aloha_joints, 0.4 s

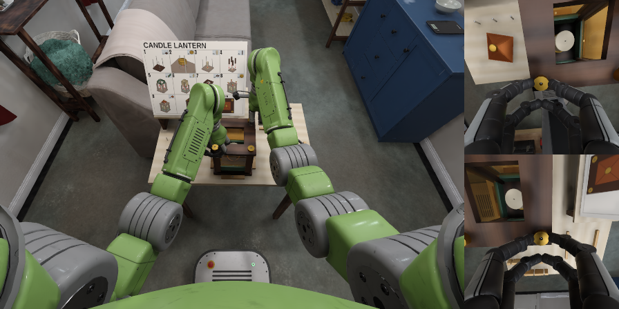R joints -11 35 19 56 125 142 138, 627 -94 1010, 0 0 -100, 100 -4 0, 19, tips 18 -18 146, 18 17 146, -18 6 142, -18 -7 142. L joints -19 -19 89 36 131 133 -130, 482 63 1011, 0 0 -100, -16 -99 0, 19, tips 18 17 145, 18 -19 146, -18 -6 142, -18 7 142. Torso joints 814. Base. Camera 102 0 1643, 50 0 -87, 0 -100 0
[-0.327, -0.326, 1.546, 0.622, 2.283, 2.324, -2.266, 0.15, 0.018, 0.017, 0.145, 0.018, -0.019, 0.146, -0.018, -0.006, 0.142, -0.018, 0.007, 0.142, -0.188, 0.615, 0.325, 0.982, 2.175, 2.476, 2.406, 0.15, 0.018, -0.018, 0.146, 0.018, 0.017, 0.146, -0.018, 0.006, 0.142, -0.018, -0.007, 0.142, 0.814, 0.000, 0.000, 0.000]

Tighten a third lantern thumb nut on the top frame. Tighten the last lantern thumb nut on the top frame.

[-0.300, -0.306, 1.513, 0.639, 2.278, 2.335, -2.936, 0.04, 0.018, 0.007, 0.142, 0.018, -0.002, 0.141, -0.018, -0.002, 0.141, -0.018, 0.003, 0.141, -0.198, 0.570, 0.349, 1.020, 2.143, 2.517, 3.019, 0.04, 0.018, -0.007, 0.142, 0.018, 0.001, 0.140, -0.018, 0.003, 0.140, -0.018, -0.002, 0.141, 0.816, 0.000, 0.000, 0.000]
